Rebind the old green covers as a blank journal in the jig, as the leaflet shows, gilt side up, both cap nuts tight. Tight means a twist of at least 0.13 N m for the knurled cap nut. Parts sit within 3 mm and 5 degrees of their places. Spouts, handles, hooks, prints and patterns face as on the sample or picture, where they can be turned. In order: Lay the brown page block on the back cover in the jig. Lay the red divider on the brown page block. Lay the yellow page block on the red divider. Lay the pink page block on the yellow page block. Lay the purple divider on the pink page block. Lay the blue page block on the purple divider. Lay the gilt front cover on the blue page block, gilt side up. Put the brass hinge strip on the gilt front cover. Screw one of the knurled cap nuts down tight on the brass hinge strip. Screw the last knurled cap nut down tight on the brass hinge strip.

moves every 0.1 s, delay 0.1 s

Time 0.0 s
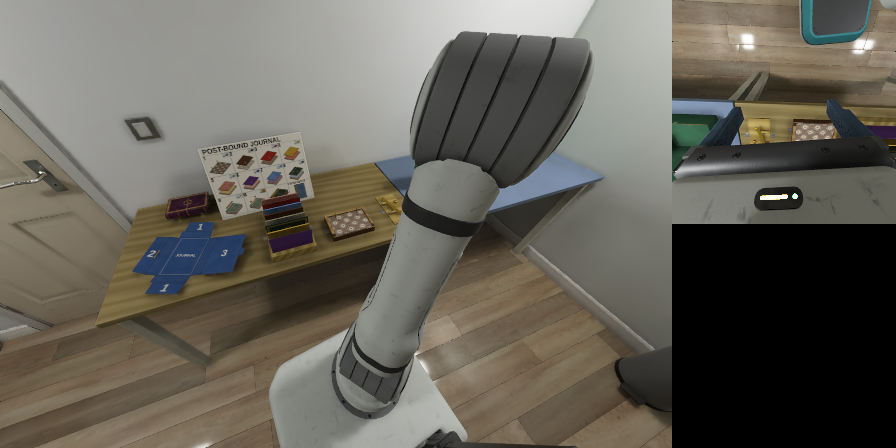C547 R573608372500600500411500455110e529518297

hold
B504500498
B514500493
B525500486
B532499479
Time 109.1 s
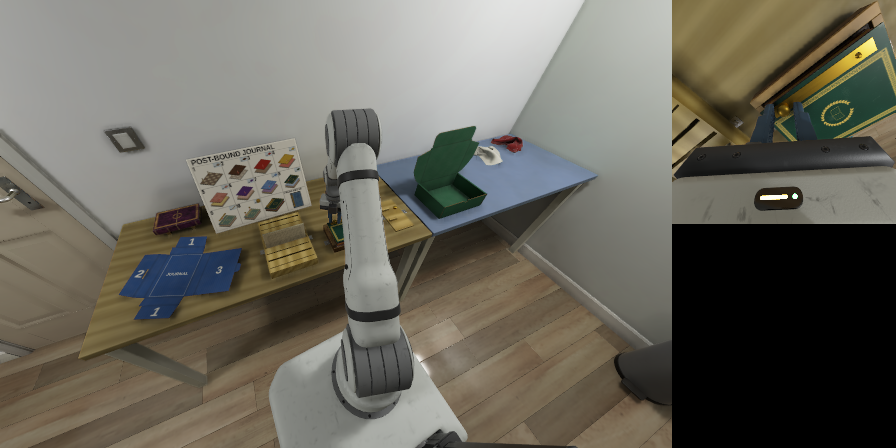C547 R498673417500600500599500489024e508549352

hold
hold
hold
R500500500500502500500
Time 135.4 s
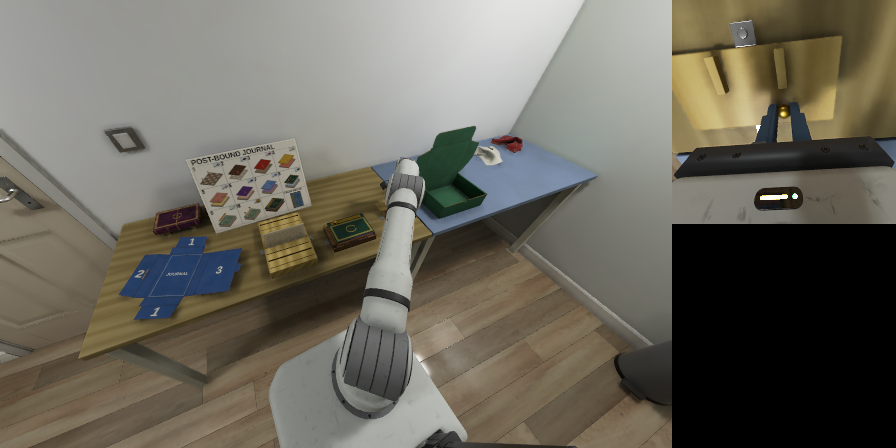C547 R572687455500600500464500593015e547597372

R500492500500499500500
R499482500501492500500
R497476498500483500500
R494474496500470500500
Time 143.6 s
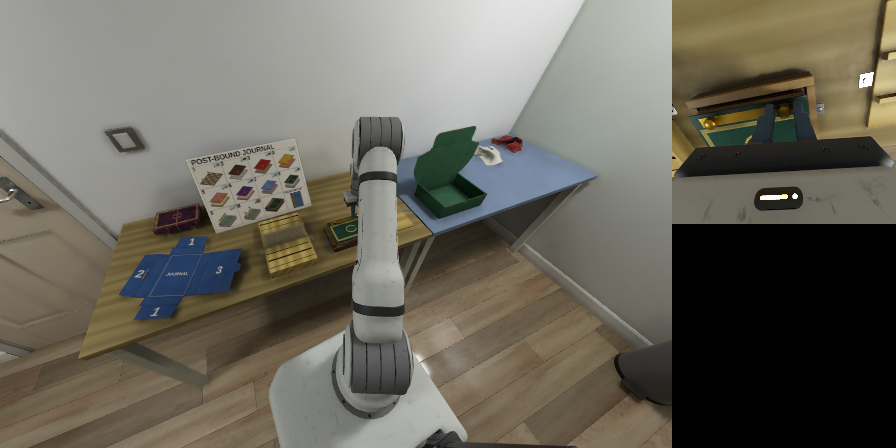C547 R522673427500600500593500537023e520554357

R500500499500446500500
R500500500500441500500
R500499500500439500500
R500499500500439500500
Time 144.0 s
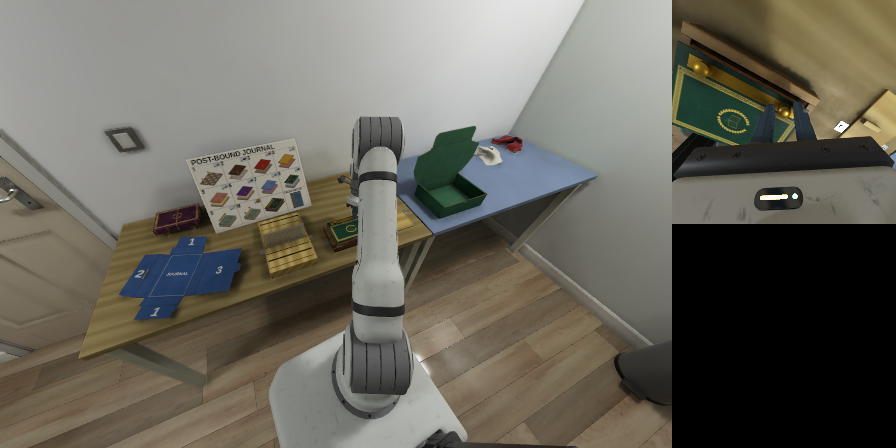C547 R522673427500600500534500594023e520554357

R500499499500439500500
R500500499500439500500
R500500500500439500500
R500500500500440500500
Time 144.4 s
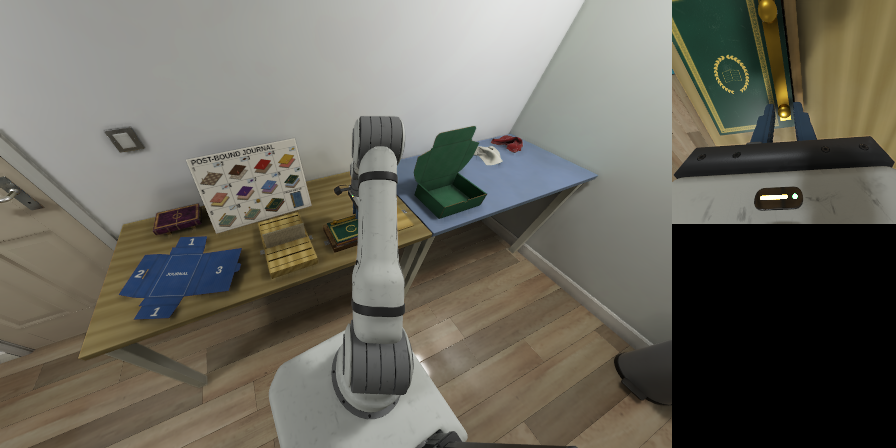C547 R522673427500600501448500585023e520554357

R500499499499440500500
R501499499500439500500
R501500500500439500500
R500500500500439500500
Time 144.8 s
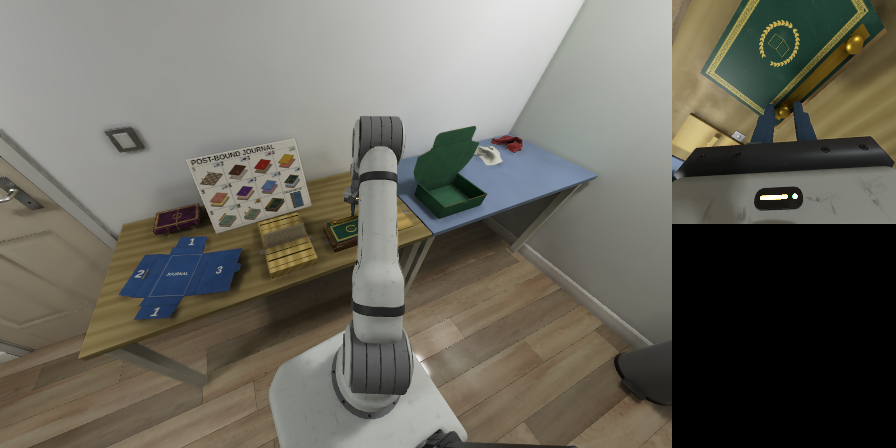C547 R522673427500600500401500513023e521554357

R500500500500439500500
R500499500500439500500
R501499500500439500500
R500499500500439500500
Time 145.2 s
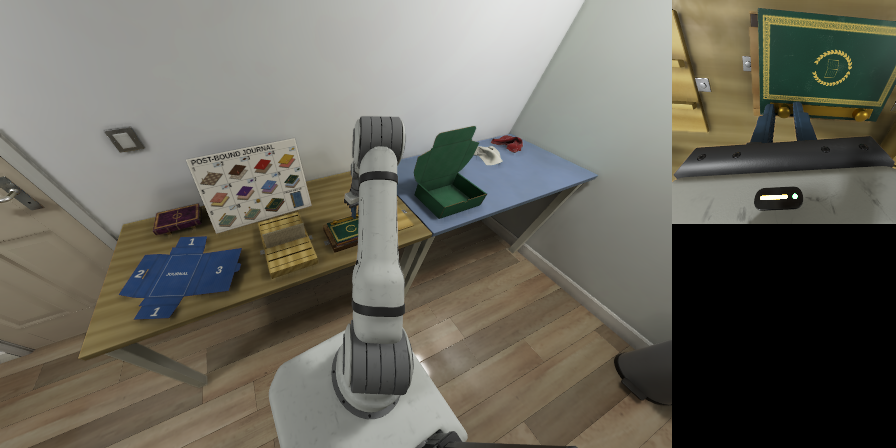C547 R522673427500600500428500430023e521554357

R500499500500440500500
R500499500501440500500
R500500500501439500500
R500500500500439500500
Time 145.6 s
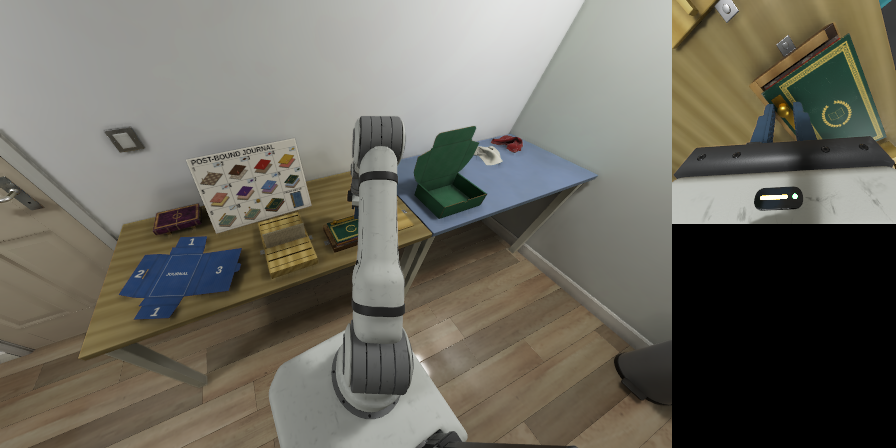C547 R522673427500600500509500400023e521554356

R500500500500439500500
R500499501500439500500
R500499500500441500500
R500500500500452500500
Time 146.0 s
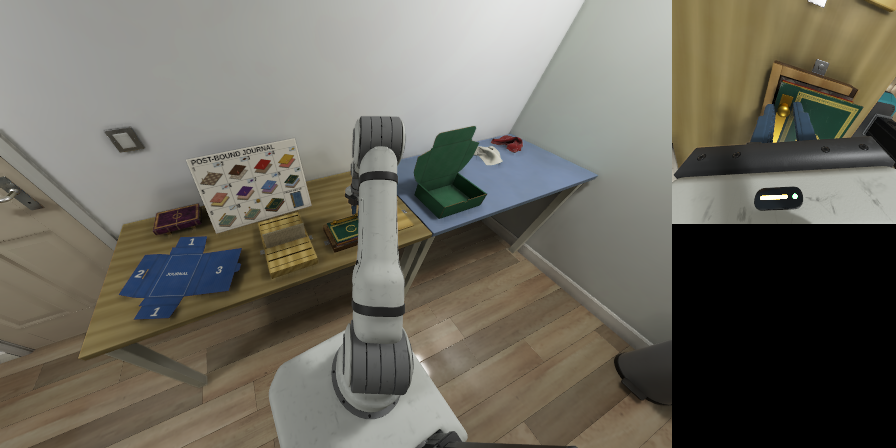C547 R522673427500600500583500445023e521554357

R500500500500465500477
R500499500500481500500
hold
hold
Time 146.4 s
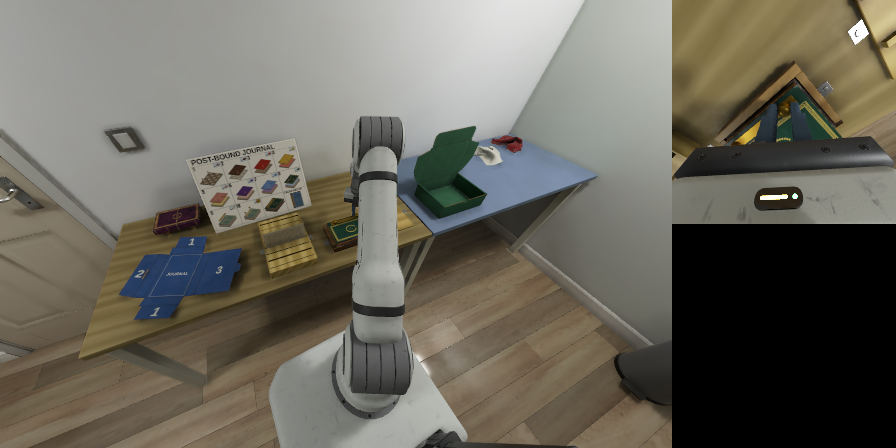C547 R522673427500600500597500475015e521554357

R500500500500502500500
R500500500500512500500
R500500500500526500500
R500500500500542500500
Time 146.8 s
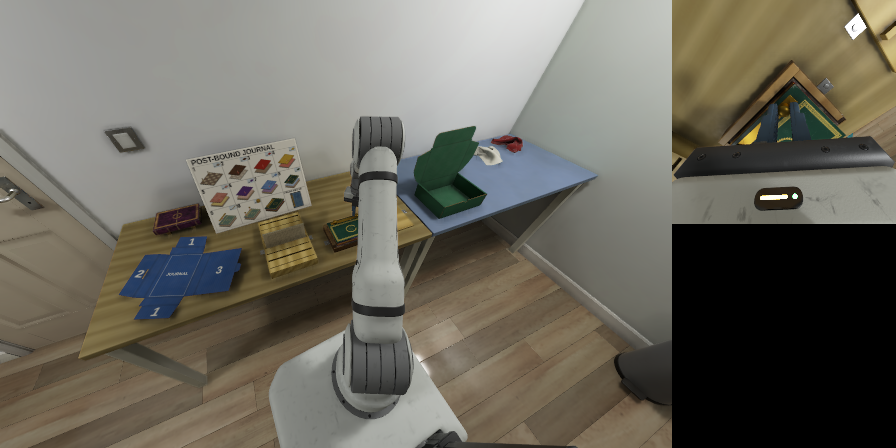C547 R522673427500600500593500463015e521554357

R500500500500554500500
R500500499500559500500
R500500499500561500500
R500500499500561500500
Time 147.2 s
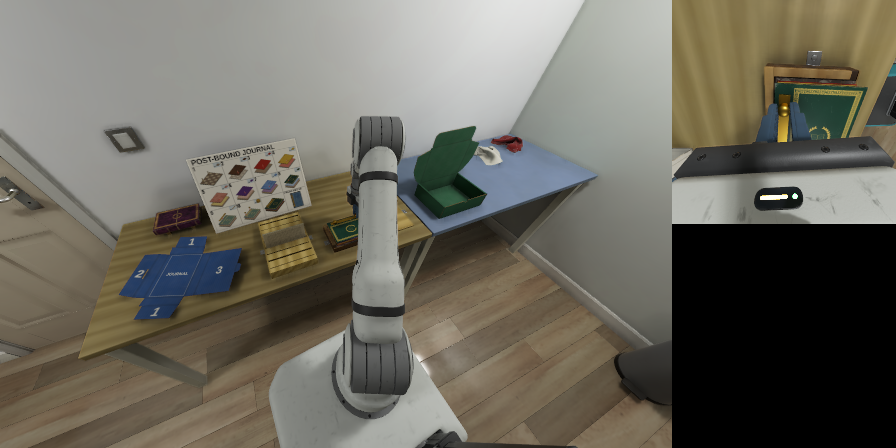C547 R522673427500600500529500404015e521554356

R500500499500561500500
R500500499500561500500
R500500499499561500500
R500500499499561500500
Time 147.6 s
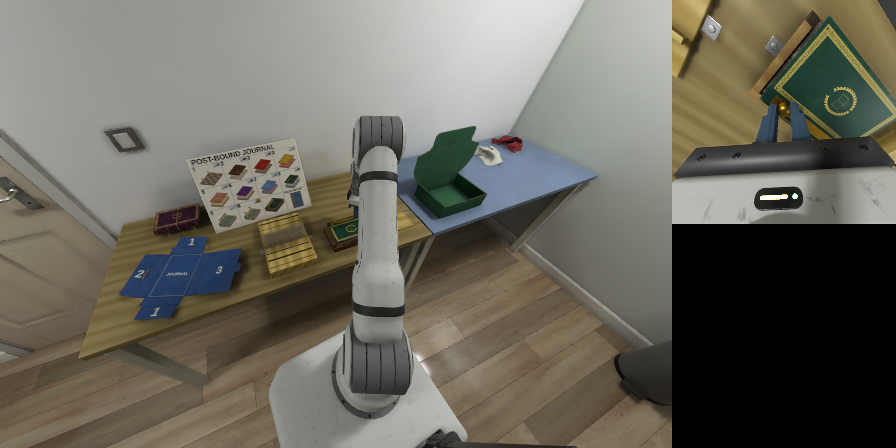C547 R522673427500600500443500418015e521554356

R500500499500561500500
R500500499500560500500
R500500499500560500500
R500500499499561500500
